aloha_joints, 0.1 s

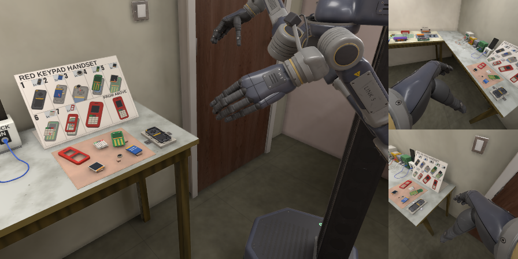R joints -64 86 62 122 -55 -103 -24, 449 -85 1157, 9 47 -88, 99 -17 1, 96, tips 15 -12 123, 21 106 124, 4 106 125, -13 107 122, -28 104 102. L joints -32 -53 125 135 91 -82 47, 250 421 1136, 61 -33 -72, -52 -85 -5, 96, tips 15 12 123, 21 -106 124, 4 -106 125, -13 -107 122, -28 -104 102. Torso joints 613. Base. Camera 81 1009 1401, 37 -79 -49, -91 -42 -1
[-0.553, -0.924, 2.178, 2.359, 1.591, -1.434, 0.828, 1.00, 0.015, 0.012, 0.123, 0.021, -0.106, 0.124, 0.004, -0.106, 0.125, -0.013, -0.107, 0.122, -0.028, -0.104, 0.102, -1.114, 1.497, 1.076, 2.127, -0.958, -1.791, -0.418, 1.00, 0.015, -0.012, 0.123, 0.021, 0.106, 0.124, 0.004, 0.106, 0.125, -0.013, 0.107, 0.122, -0.028, 0.104, 0.102, 0.613, 0.000, 0.000, 0.000]

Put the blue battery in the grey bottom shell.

[-0.557, -0.925, 2.175, 2.354, 1.587, -1.432, 0.827, 1.00, 0.015, 0.012, 0.123, 0.021, -0.106, 0.124, 0.004, -0.106, 0.125, -0.013, -0.107, 0.122, -0.028, -0.104, 0.102, -1.118, 1.495, 1.076, 2.123, -0.958, -1.787, -0.412, 1.00, 0.015, -0.012, 0.123, 0.021, 0.106, 0.124, 0.004, 0.106, 0.125, -0.013, 0.107, 0.122, -0.028, 0.104, 0.102, 0.613, 0.003, 0.003, 0.008]
